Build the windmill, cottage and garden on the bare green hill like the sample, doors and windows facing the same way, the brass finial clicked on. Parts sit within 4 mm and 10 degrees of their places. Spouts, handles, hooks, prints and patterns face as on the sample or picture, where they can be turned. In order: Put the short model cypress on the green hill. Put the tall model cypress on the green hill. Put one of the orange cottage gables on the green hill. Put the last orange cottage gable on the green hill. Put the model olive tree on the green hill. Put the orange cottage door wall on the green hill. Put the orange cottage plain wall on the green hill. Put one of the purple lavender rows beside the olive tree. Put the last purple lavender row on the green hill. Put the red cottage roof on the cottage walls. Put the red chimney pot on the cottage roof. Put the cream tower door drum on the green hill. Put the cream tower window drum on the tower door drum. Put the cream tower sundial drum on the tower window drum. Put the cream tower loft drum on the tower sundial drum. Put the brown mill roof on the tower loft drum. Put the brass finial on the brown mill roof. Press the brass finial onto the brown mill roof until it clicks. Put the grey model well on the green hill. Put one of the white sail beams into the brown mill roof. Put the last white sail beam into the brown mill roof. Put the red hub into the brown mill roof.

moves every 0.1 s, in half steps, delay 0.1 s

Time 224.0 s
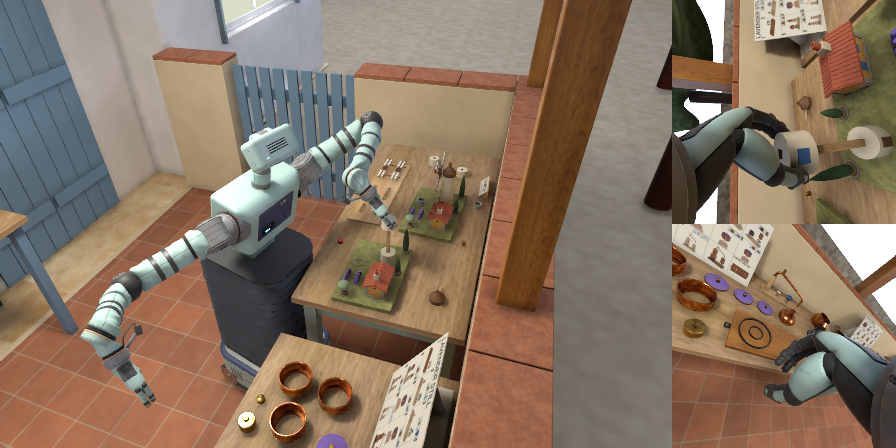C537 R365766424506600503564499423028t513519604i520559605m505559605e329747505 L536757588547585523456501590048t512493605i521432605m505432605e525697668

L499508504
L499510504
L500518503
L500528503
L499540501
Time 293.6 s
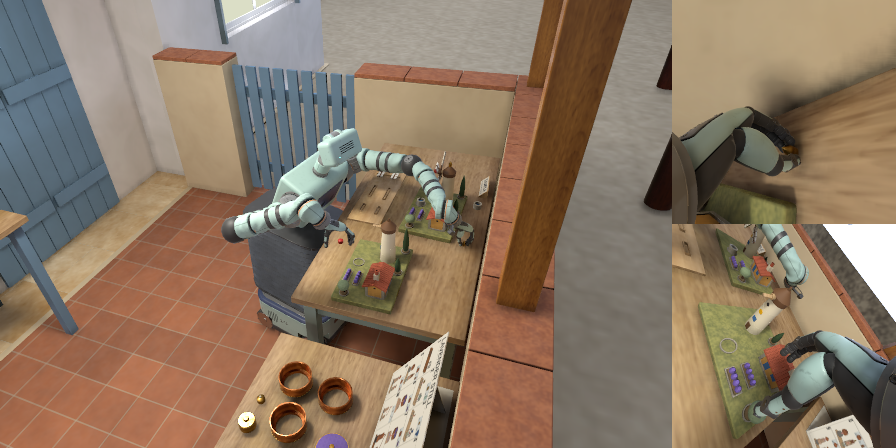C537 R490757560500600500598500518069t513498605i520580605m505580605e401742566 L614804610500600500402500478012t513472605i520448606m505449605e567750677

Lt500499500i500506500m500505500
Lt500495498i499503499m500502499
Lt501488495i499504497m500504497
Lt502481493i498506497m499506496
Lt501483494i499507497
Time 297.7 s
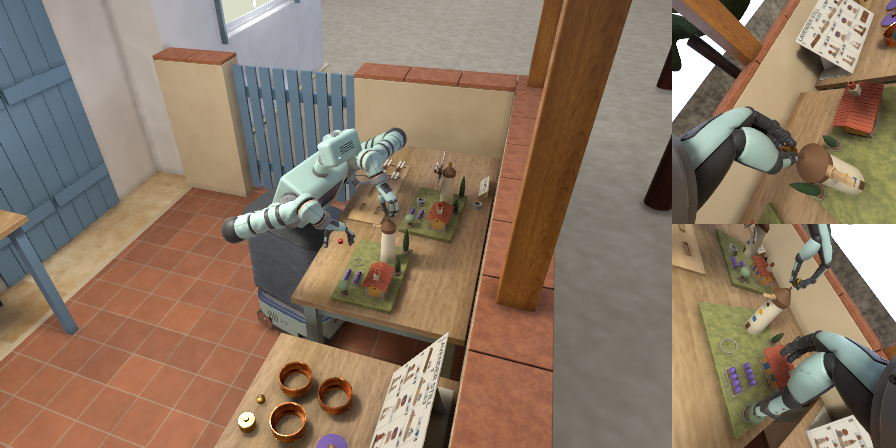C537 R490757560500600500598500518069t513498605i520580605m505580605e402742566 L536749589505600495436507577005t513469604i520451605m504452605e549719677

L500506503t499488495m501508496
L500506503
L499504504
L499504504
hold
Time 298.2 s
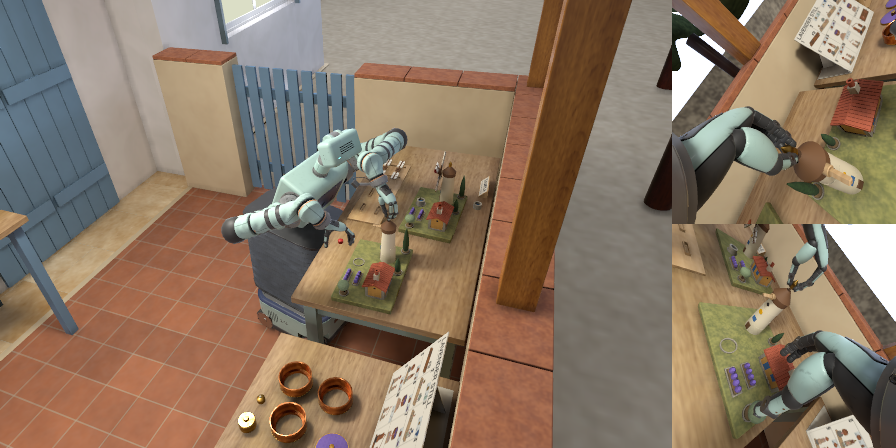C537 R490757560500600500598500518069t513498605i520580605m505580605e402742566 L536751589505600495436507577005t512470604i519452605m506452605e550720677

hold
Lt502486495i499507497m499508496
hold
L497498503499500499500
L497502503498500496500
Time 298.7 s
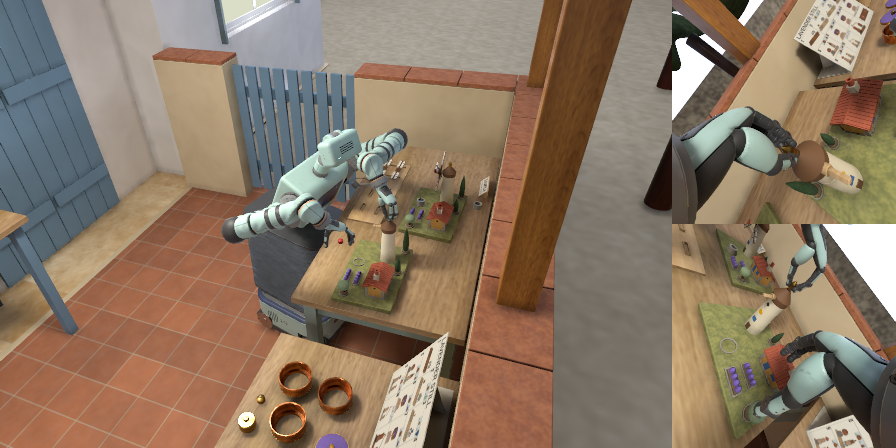C537 R490757560500600500598500518069t513498605i520580605m505580605e402742566 L536752589505600495436507577005t511470604i520453605m506451605e550720677

L497504503498500493500
hold
hold
Lt502489497i499505498m499506497
Lt501496499i500502499m500502499
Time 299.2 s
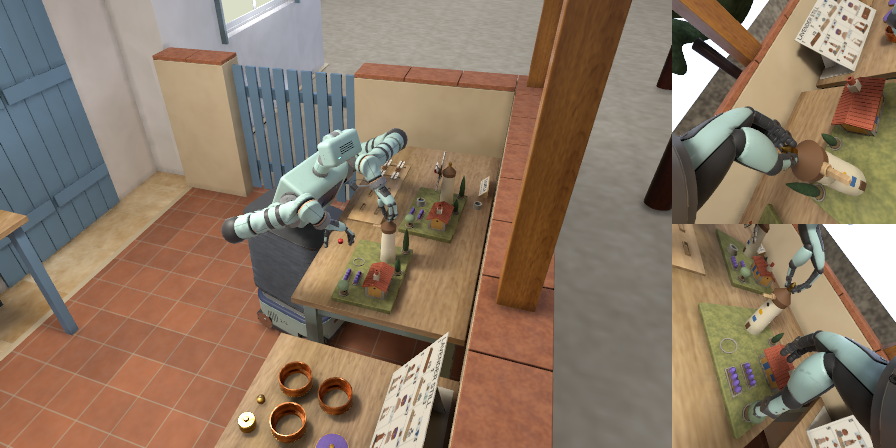C537 R490757560500600500598500518069t513498605i520580605m505580605e402742566 L536753589509599493437511577005t511470604i520453605m506452605e550720677

Lt500501500i500499500m500499500
L500498503t500501500i500499500
Lt500502500i499498500m500498500
Lt500502500i500498500m500498500
Lt500506500i500494500m500494500
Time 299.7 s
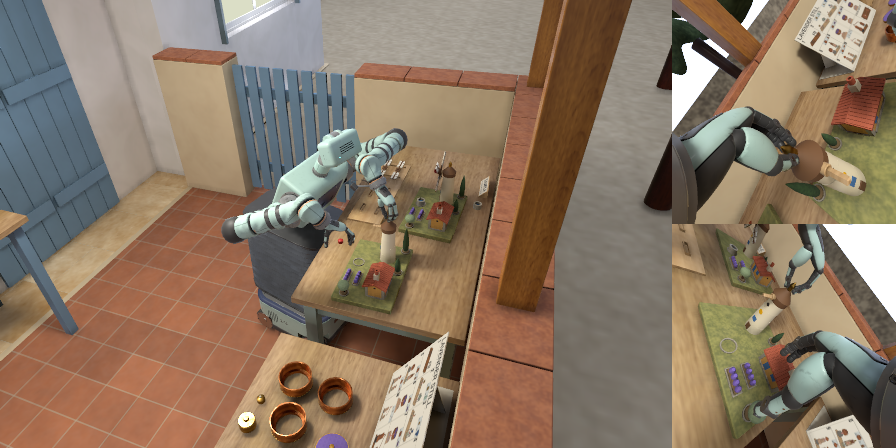C537 R490757560500600500598500518069t513498605i520580605m505580605e402742566 L536753589509599494437510577009t512471604i520451605m505450605e550720677

Li500494500m500494500
Lt501504500
Lm500499500
hold
hold
hold
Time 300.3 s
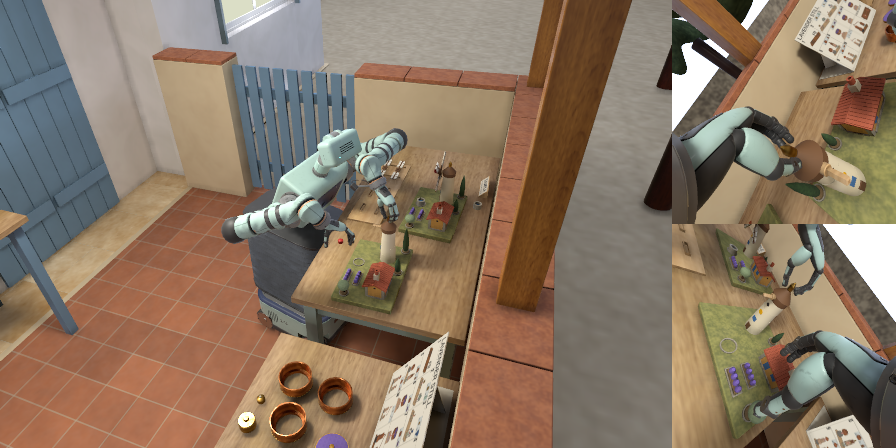C537 R490757560500600500598500518069t513498605i520580605m505580605e402742566 L536753589509599494437510577021t513477604i520444605m505444605e550720677

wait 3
L500486503501500501500
L500476503503500503500t500499500i500501500m500501500
L500474503505500507500t501495499i500502499m500503499
L502476504506500511500t500499500i500501500m500502500
L502482504508500509500t500495499i500502500m500502499
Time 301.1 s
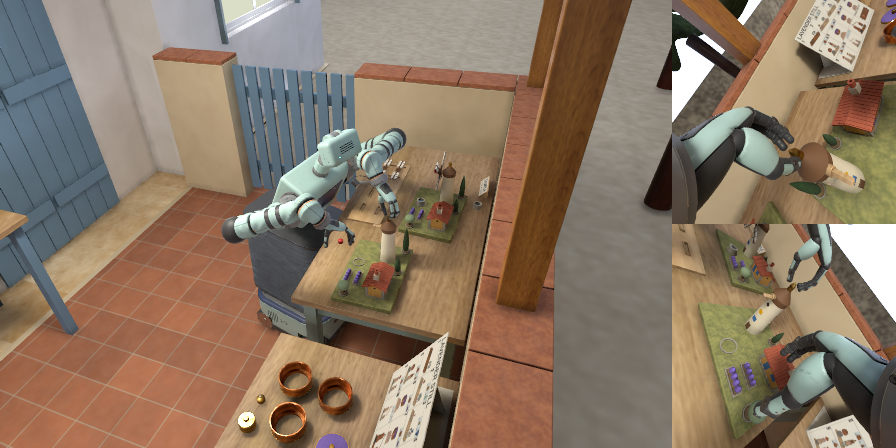C537 R490757560500600500598500518069t513498605i520580605m505580605e402742566 L536749589504600497436505577017t513475604i520445605m505446605e549719677

L500486503505500507500t501487496i499506499m500506498
L500490503502500504500t500501501i500501501m500500501
Lt500497500i500502500m500502500
Lt499508502i500497500m500497501
Lt500502501i500502500m500502500
Lt500499501i500504501m500504501
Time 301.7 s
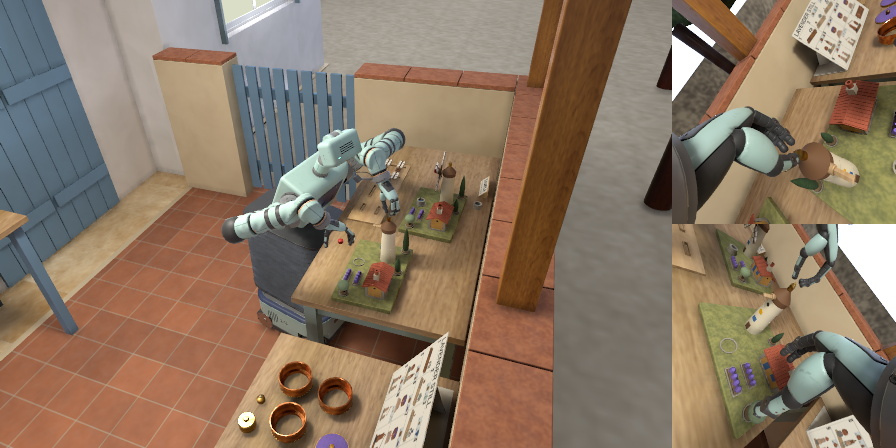C537 R490757560500600500598500518069t513498605i520580605m505580605e402742566 L536747589500600500436500577012t513472604i520448605m505448605e548719676

Li500503501
Lt500496500i500505500m500505500
Lt500495500i500507500m500506500
Lm500506500
L497498503t500496500i500506499
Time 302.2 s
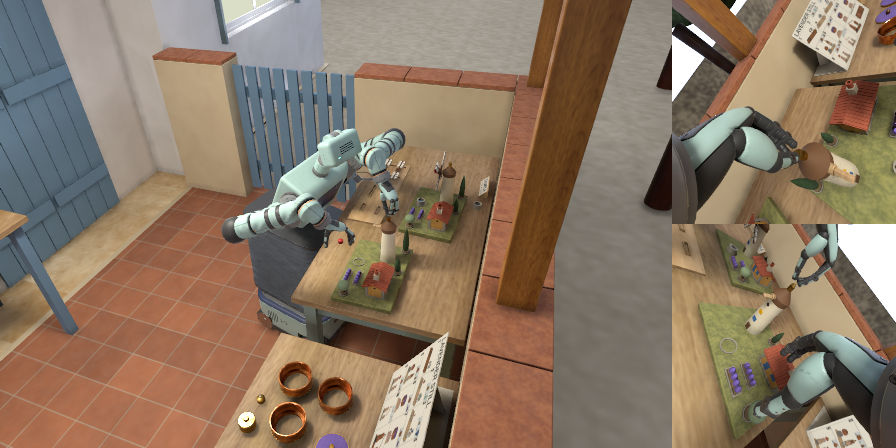C537 R490757560500600500598500518069t513498605i520580605m505580605e402742566 L536747589500600500436500577001t513468604i520454606m505455606e548719676

L497502503t500497500m500501500
L500506503t501486495i498508497m499507496
L502510504t504468482i495516492m498516490
L500510503t506463475i493520489m497519487
L497512503t505471482i494517491m498514491
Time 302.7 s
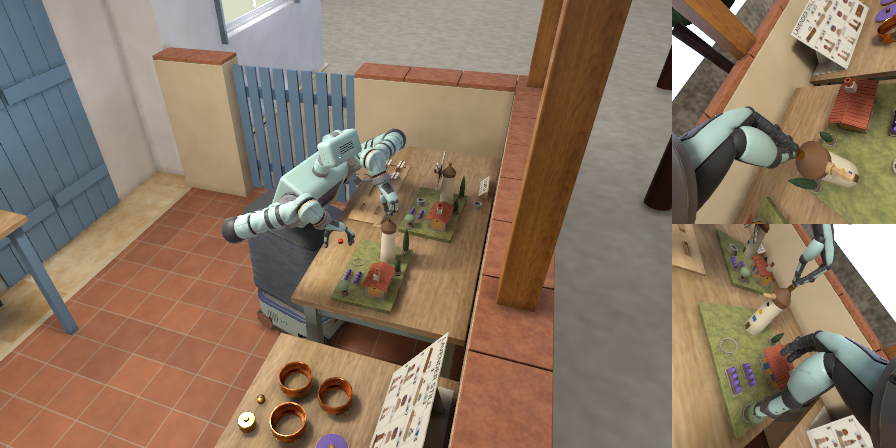C537 R490757560500600500598500518069t513498605i520580605m505580605e402742566 L536749589500600500436500577000t513461603i520459605m505460604e549720676

L500516503t504478487i495514493m499512493
L501516501t503483490i496510495m499510494
L501518501t502487494i497508497m499507496
L500518500t502488494
L500516500t501492497i498502499m500503498
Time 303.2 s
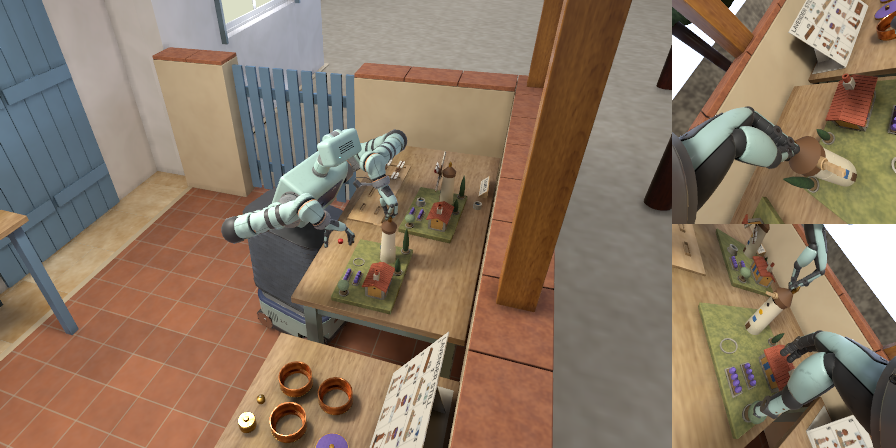C537 R490757560500600500598500518069t513498605i520580605m505580605e402742566 L536753589500600500436500577000t513460603i520462604m505461604e550721676

Lt501493497i498501499
Lt502487495i497505498m499506497
L503508500t502490496i499502499m500503498
Lt502487495i499503499m500505497
Lt502490496i499504499
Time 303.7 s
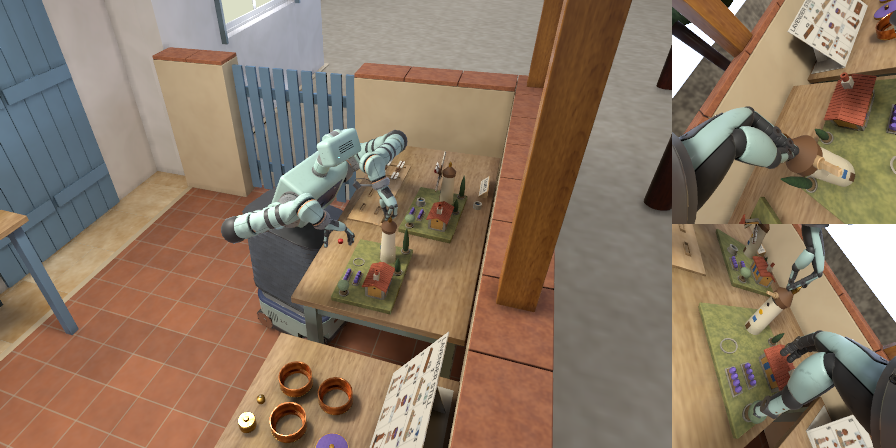C537 R490757560500600500598500518069t513498605i520580605m505580605e402742566 L536754589500600499436500577000t512461603i519463604m505461604e550722676

L503512500t501495498i499501499m500503499
L501516499t501497499i499501500m500502499
hold
hold
hold
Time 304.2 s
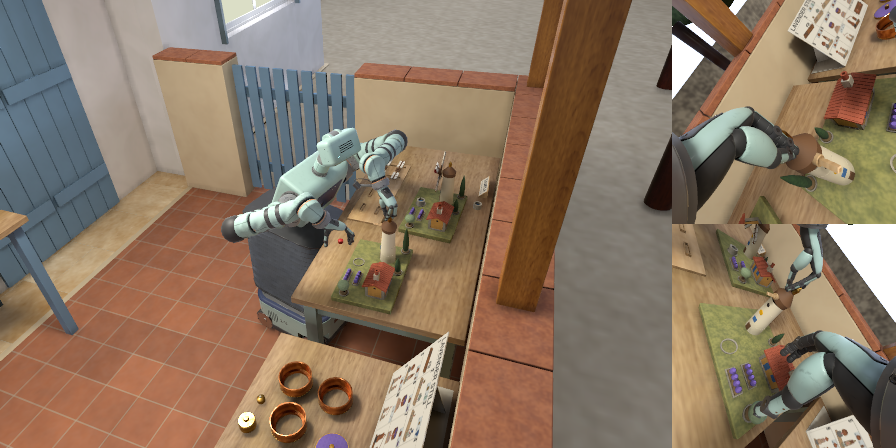C537 R490757561500600500598500518069t513498605i520580605m505580605e402742566 L536755590500600499436501577000t512463604i519464603m505462604e551722676

hold
L503500497
L503488497
L501478499
L500472500t501498499i500497501m500499500
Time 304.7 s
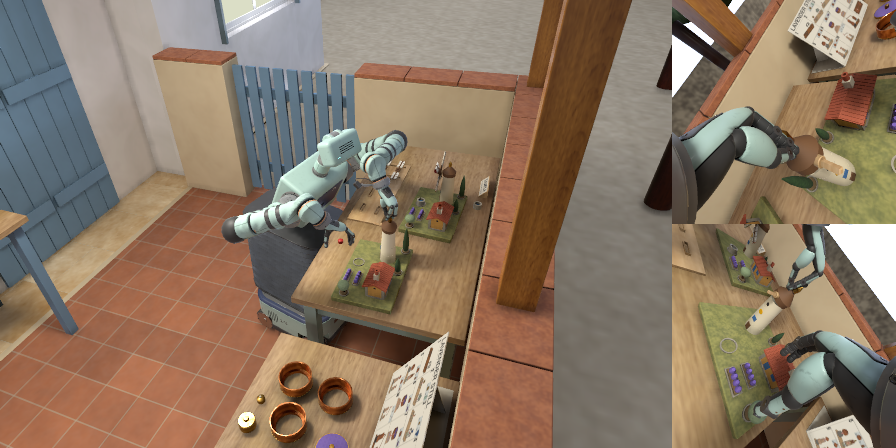C537 R490757560500600500598500518069t513498605i520580605m505580605e402742566 L536753589500600500436500577000t512462604i519463604m506461604e550722676

L497472503t501497499i499500500m499500499
L498474506
L498482506t500501500i500499500m500498500
Lt500508501i501493501m501492501
Lt500513501i501489500m501488501
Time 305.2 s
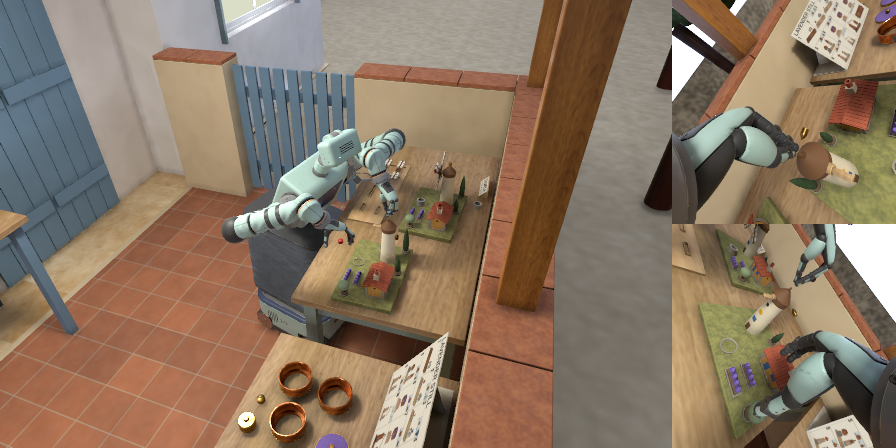C537 R490757560500600500598500518069t513498605i520580605m505580605e402742566 L536748589500600500436500577000t513461603i520458605m505459604e548719676

Li501488501
Lt500508501i499493500
hold
hold
L500500503t500502500i500499500m500498500
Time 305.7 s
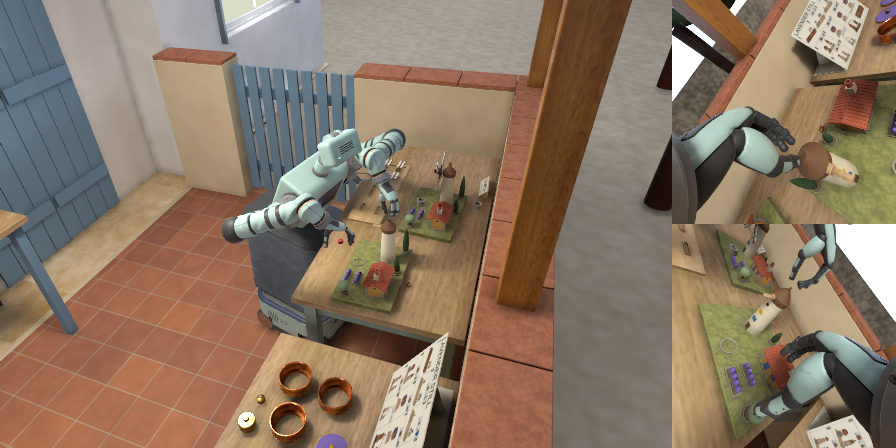C537 R490757560500600500598500518069t513498605i520580605m505580605e402742566 L536748589500600500436500577014t513474604i520447606m506447605e548719676

L500508503t500502500i500498500
L500514503
L500516503t500503500i500498500m500498500
L500516503t500502500
hold
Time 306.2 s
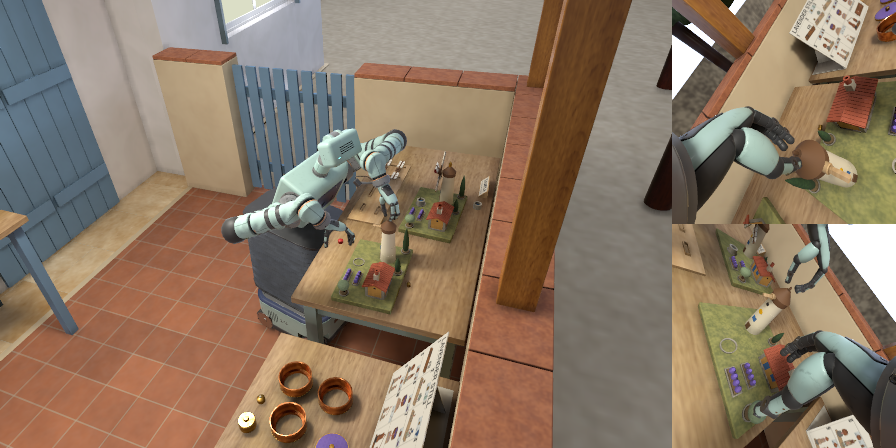C537 R490757560500600500598500518069t513498605i520580605m505580605e402742566 L536752589500600500436500577019t513477604i520445606m506445605e549720676

hold
L500498503
hold
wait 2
Lt500495500i500507500m500505500
hold
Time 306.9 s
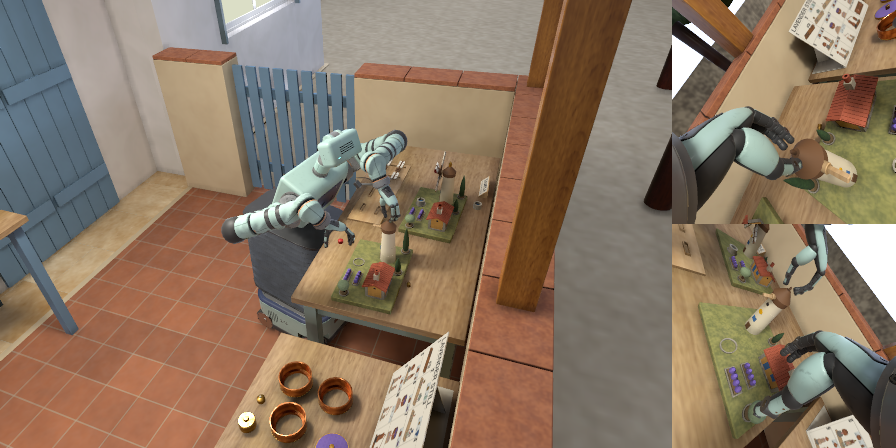C537 R490757560500600500598500518069t513498605i520580605m505580605e402742566 L536753589500600500436500577021t512477604i520444606m506444605e550721676

Lt500495500i500507499m500505500
Lt500495500i500507499m500506500
Lt500496500i500506500m500506500
Lt500496500i500505500m500506500
Lt500495500i500504500m500506500
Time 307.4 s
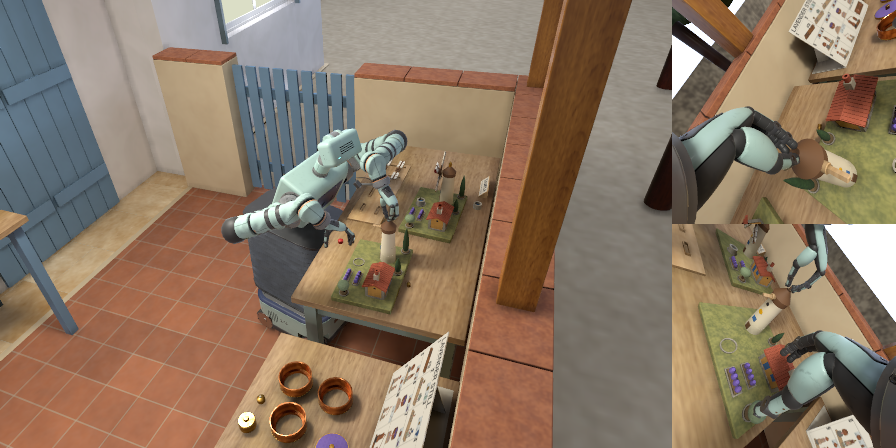C537 R490757560500600500598500518069t513498605i520580605m505580605e402742566 L536753589500600500436500577004t513470605i520455606m506453606e550721676

Lt500495500
L497496503t500495500m499501499
L497492503t500498499i499503499m499503499
Lt501494497i499505498m499504497
L500494503t501490496i498505498m500506497
